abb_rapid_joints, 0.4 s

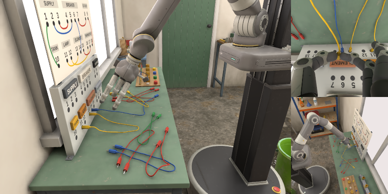R joints -30 43 -21 107 -2 5 -62, 717 95 128, 51 -9 -85, 19 98 1, 5, tips 0 -18 160, 30 94 176, 0 11 161, -30 94 176. Torso joints 820. Camera 623 925 479, -5 -91 -41, -100 7 -4
MoveAbsJ [-29.7,42.7,-20.7,106.5,-1.9,4.9,-61.8], vmax, fine, tool0;
g_MoveTo 5.3;
Set_thumb [0.0,-17.5,159.5];
Set_index [30.3,94.5,176.3];
Set_middle [0.0,11.1,161.0];
Set_ring [-30.3,94.2,176.2];
Set_torso [819.9];

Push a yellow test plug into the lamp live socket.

MoveAbsJ [-33.9,47.7,-18.6,96.3,-4.5,10.7,-62.3], vmax, fine, tool0;
g_MoveTo 0.0;
Set_thumb [0.0,-2.0,149.6];
Set_index [30.3,89.8,177.9];
Set_middle [0.0,-11.9,145.9];
Set_ring [-30.3,88.9,178.5];
